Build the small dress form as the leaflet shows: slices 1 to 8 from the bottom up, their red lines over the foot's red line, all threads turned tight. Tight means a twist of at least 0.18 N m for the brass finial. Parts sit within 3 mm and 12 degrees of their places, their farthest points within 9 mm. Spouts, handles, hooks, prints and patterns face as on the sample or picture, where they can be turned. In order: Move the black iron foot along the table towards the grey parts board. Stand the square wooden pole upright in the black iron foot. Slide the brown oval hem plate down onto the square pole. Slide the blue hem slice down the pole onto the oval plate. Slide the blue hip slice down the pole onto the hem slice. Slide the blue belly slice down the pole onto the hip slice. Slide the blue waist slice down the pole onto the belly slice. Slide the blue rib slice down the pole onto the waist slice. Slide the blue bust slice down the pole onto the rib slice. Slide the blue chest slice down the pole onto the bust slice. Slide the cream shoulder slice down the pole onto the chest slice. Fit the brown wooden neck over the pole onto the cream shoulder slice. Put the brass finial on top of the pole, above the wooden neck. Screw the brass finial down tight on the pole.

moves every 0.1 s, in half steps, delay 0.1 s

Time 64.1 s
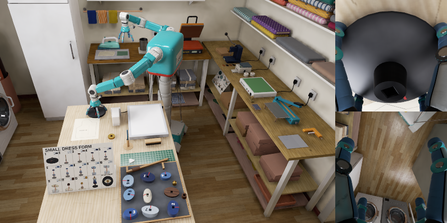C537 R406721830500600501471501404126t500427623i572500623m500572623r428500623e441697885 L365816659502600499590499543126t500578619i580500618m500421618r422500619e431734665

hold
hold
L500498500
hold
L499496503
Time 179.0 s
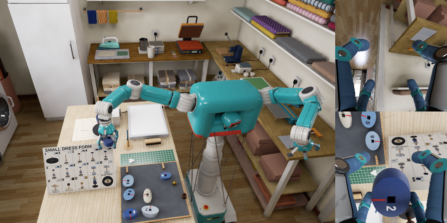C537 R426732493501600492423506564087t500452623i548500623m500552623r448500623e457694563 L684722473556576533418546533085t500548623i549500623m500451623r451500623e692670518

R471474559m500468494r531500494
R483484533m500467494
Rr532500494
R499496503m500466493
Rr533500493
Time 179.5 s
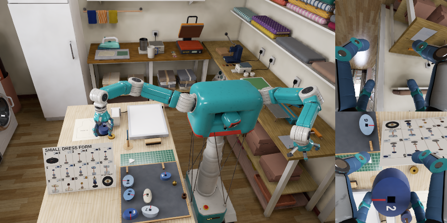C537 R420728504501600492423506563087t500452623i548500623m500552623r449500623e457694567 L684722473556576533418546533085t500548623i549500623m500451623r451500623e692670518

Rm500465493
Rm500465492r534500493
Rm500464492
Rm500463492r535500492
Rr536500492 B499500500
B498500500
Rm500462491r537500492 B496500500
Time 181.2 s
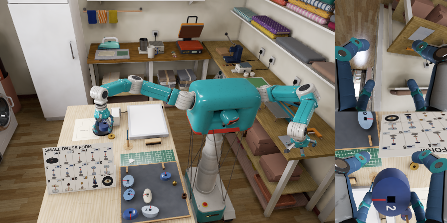C537 R419728512501600492423506563086t500452623i548500623m500551623r449500623e456694575 L682722481556576533418546533085t500548623i549500623m500451623r451500623e690670525

Rr541500490 B490500500
B489500500
B489500500
B489500500
B489500500
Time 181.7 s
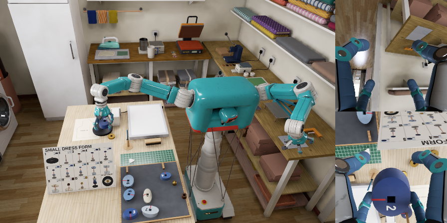C537 R418728517501600492423506563086t500452623i548500623m500551623r449500623e455694581 L681722486556576533418546533085t500548623i549500623m500451623r451500623e689670531

B489500500
B489500500
B489500500
B490500500
B490500500
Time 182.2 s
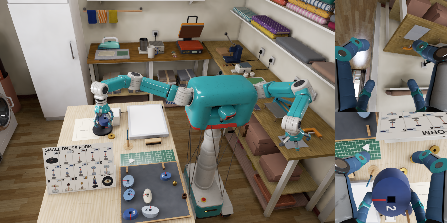C537 R417728523501600492423506563086t500452623i548500623m500551623r449500623e454694586 L680722492556576533418546533085t500548623i549500623m500451623r451500623e688670537

B490500500
B490500500
B491500500
B492500500
B492500500
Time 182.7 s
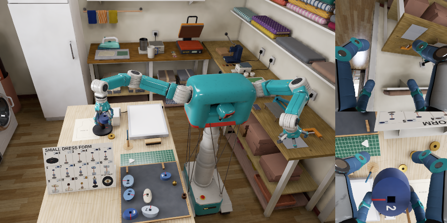C537 R416728528501600492423506563086t500452623i548500623m500551623r449500623e453694591 L679722497556576533418546533085t500548623i549500623m500451623r451500623e687670542

B492500500
B494500500
B495500500
B495500500
B495500500
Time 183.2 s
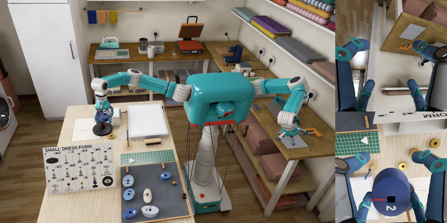C537 R416728531501600492423506563086t500452623i548500623m500551623r449500623e452694595 L679722500556576533418546533085t500548623i549500623m500451623r451500623e687670545

hold
B498500500
hold
hold
B499500500
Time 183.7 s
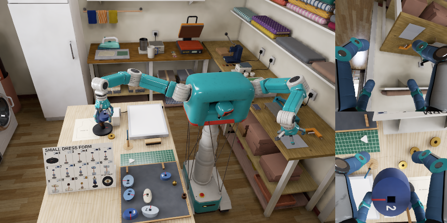C537 R415728533501600492423506563086t500452623i548500623m500551623r449500623e452694596 L679722502556576533418546533085t500548623i549500623m500451623r451500623e687670546

hold
B498500500
B497500500
B496500500
B495500500
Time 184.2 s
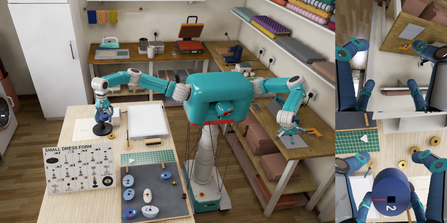C537 R415728534501600492423506563086t500452623i548500623m500551623r449500623e452694597 L678722503556576533418546533085t500548623i549500623m500451623r451500623e686670547

B494500500
B494500500
B493500500
B492500500
B492500500
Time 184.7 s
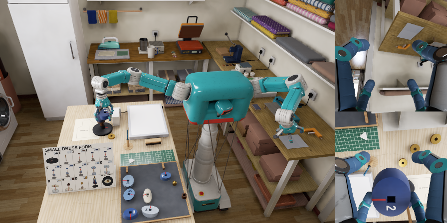C537 R415728537501600492423506563086t500452623i548500623m500551623r449500623e451694601 L678723506556576533418546533085t500548623i549500623m500451623r451500623e686670551

B492500500
B491500500
B490500500
B489500500
B489500500
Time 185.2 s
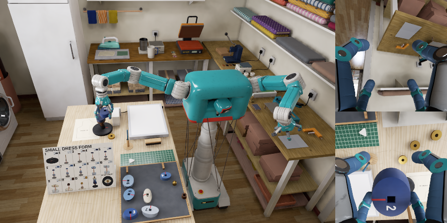C537 R414728542501600492423506563086t500452623i548500623m500551623r449500623e450694606 L677722511556576533418546533085t500548623i549500623m500451623r451500623e685670556

B489500500
B489500500
B489500500
B489500500
B489500500
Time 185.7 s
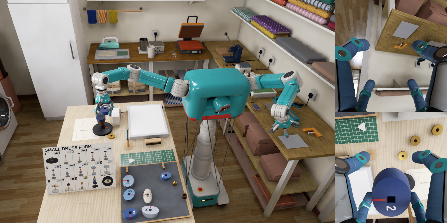C537 R413728548501600492423506563086t500452623i548500623m500551623r449500623e449694611 L676722517556576533418546533085t500548623i549500623m500451623r451500623e684670562

B490500500
B490500499
B490500499
B490500499
B490500499
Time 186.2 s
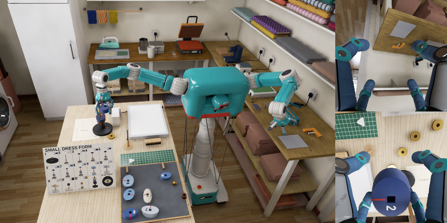C537 R412728553501600492423506563086t500452623i548500623m500551623r449500623e448694617 L675722522556576533418546533085t500548623i549500623m500451623r451500623e683670567

B491500499
B492500499
B492500499
B493500499
B494500499
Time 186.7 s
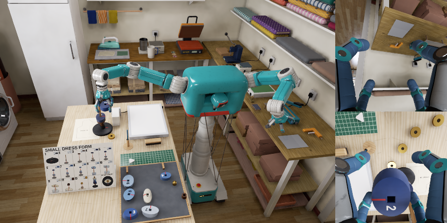C537 R411728558501600492423506563086t500452623i548500623m500551623r449500623e448694621 L674722527556576533418546533085t500548623i549500623m500451623r451500623e682670571

B495500499
B495500499
B496500499
B497500500
hold
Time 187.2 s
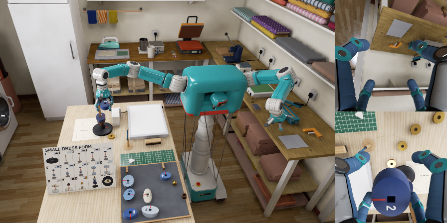C537 R410728560501600492423506563086t500452623i548500623m500551623r449500623e447694623 L674722529556576533418546533085t500548623i549500623m500451623r451500623e681670573

B499500500
hold
B499500500
B498500500
B497500500
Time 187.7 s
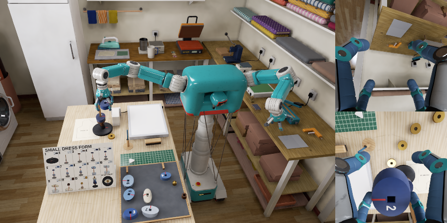C537 R410728561501600492423506563086t500452623i548500623m500551623r449500623e447694624 L673722530556576533418546534085t500548623i549500623m500451623r451500623e681670574

B497500500
B496500500
B495500500
B494500500
B494500500
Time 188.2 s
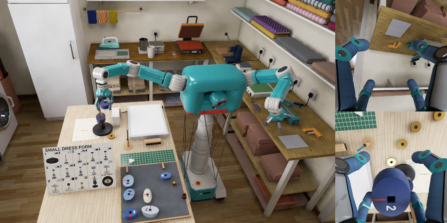C537 R410728563501600492423506563086t500452623i548500623m500551623r449500623e447694627 L673722532556576533418546534085t500548623i549500623m500451623r451500623e681670577

B493500500
B492500500
B491500500
B491500500
B490500500
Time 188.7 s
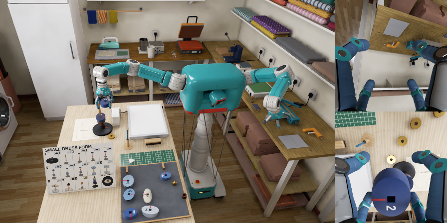C537 R409728567501600492423506563086t500452623i548500623m500551623r449500623e446694631 L672722536556576533418546534085t500548623i549500623m500451623r451500623e680670581

B490500500
B490500500
B489500500
B489500500
B489500500
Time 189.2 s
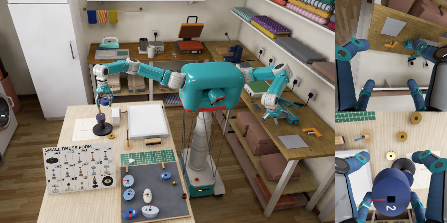C537 R408728573501600492423506563086t500452623i548500623m500551623r449500623e445694636 L671722541556576533418546534085t500548623i549500623m500451623r451500623e679670586

B489500500
B489500500
B489500500
B489500500
B490500500
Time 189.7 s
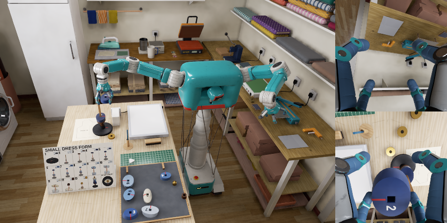C537 R407728579501600492423506563086t500452623i548500623m500551623r449500623e444694642 L670722547556576533418546534085t500548623i549500623m500451623r451500623e678670592

B490500500
B490500500
B491500500
B492500500
B492500500
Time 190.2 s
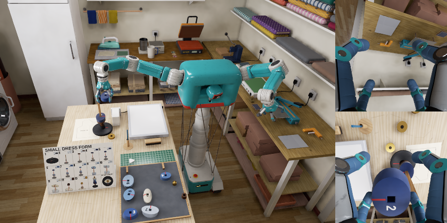C537 R406728584501600492423506563086t500452623i548500623m500551623r449500623e443694647 L669722552556576533418546533085t500548623i549500623m500451623r451500623e677670597

B492500500
B493500500
B494500500
B495500500
B496500500
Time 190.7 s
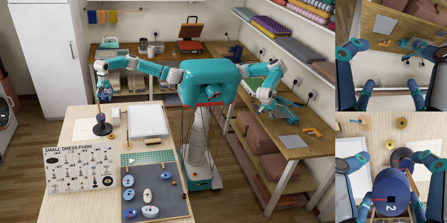C537 R405728587501600492423506563086t500452623i548500623m500551623r449500623e442694651 L669722556556576533418546534085t500548623i549500623m500451623r451500623e677670600

B497500500
B497500500
hold
hold
B493500500
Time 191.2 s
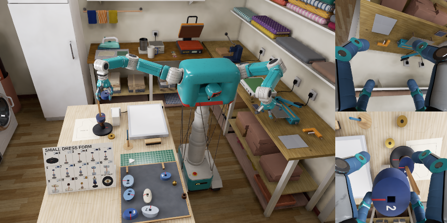C537 R405728589501600492423506563086t500452623i548500623m500551623r449500623e442694652 L668722557556576533418546533085t500548623i549500623m500451623r451500623e676670602

B483500500
B477500500
R499496512500500500500 B481500500
R500498500
hold
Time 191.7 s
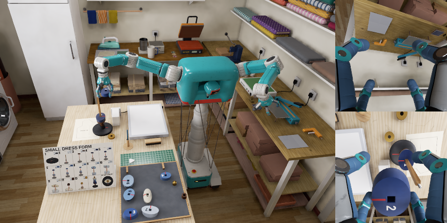C537 R403728599501600492423506563086t500452623i548500623m500551623r449500623e441694660 L667722567556576532418546533085t500548623i549500623m500451623r451500623e675670610

hold
hold
hold
hold
hold
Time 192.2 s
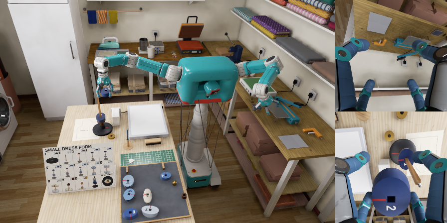C537 R404728597501600492423506563086t500452623i548500623m500551623r449500623e441694660 L667722566556576533418546533085t500548623i549500623m500451623r451500623e675670610

hold
hold
hold
hold
hold
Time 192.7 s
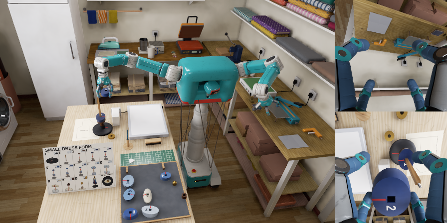C537 R404728597501600492423506563086t500452623i548500623m500551623r449500623e441694660 L667722565556576533418546534085t500548623i549500623m500451623r451500623e675670610

hold
hold
R490498503
R477500503
R459502503503498501500
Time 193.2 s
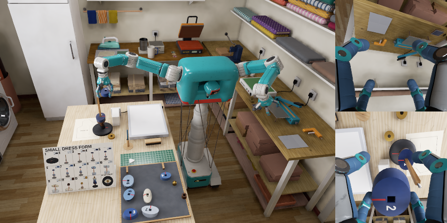C537 R402728597501600492423506563086t500452623i548500623m500551623r449500623e441694659 L667722565556576533418546534085t500548623i549500623m500451623r451500623e675670610

R445502505
R445504505503498501500
R453506505
R468510503
R479516504
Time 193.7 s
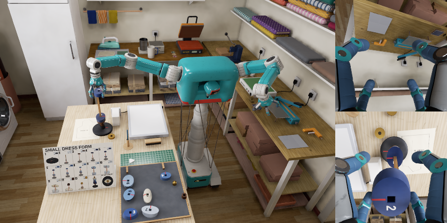C537 R391729598501600494422505562086t500452623i548500623m500551623r449500623e440692650 L667722565556576533418546534085t500548623i549500623m500451623r451500623e675670610

R492522502
R498528501
R501530502
R499530503500498500500
R499530503
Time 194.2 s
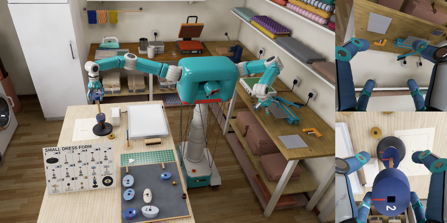C537 R388737598501600494422504562086t500452623i548500623m500551623r449500623e440693650 L667722565556576533418546534085t500548623i549500623m500451623r451500623e675670610

R501530502503500501500
R500534500513500503500
R499540498524500504500
R499546498535500503500
R499550498540500505500
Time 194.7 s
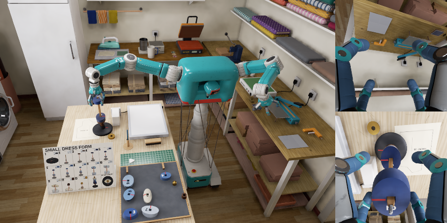C537 R388747598499600506421495562086t500452623i548500623m500551623r449500623e440693643 L667722565556576533418546534085t500548623i549500623m500451623r451500623e675670610

R499558498533500504500
R500564500521500503500
R499570503
R499574503500500500500
R499574503
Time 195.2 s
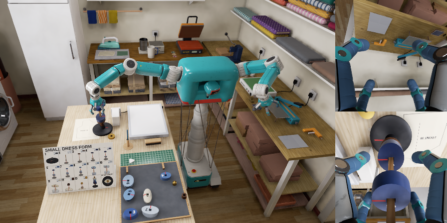C537 R388765598497596527422481559086t500452623i548500623m500551623r449500623e441695630 L667722565556576533418546534085t500548623i549500623m500451623r451500623e675670610

R498572501496500502500
R498560501
R501544502497500499500e496522493
R501526502e496518497
R499512503t500494500i506500500m500464493r536500493
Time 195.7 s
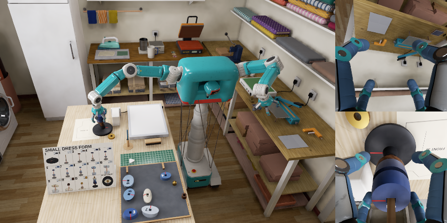C537 R388781598497597525422483560086t500452623i548500623m500551623r449500623e441700626 L667722565556576533418546534085t500548623i549500623m500451623r451500623e675670610

Rt500486500i515500500m500472499r529500499
Rt500484500i517500500m500476502r524500502
Rm500479503r522500503
Rm500481502r520500502
Rm500484502r517500502
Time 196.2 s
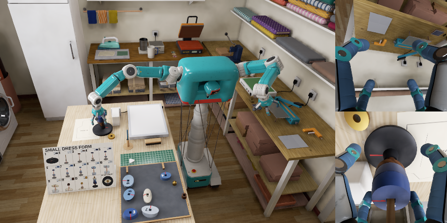C537 R388781598497597525422482560103t500435623i564500624m500552626r447500626e441700626 L667723565556576533418546534085t500548623i549500623m500451623r451500623e675670610

Rm500486501r515500501
Rm500489501r512500501
Rm500492500r510500500
Rm500494500r508500500
Rm500497500r505500500
Rm500499500r503500500
Rm500501500r501500500
Rm500503499r499500500
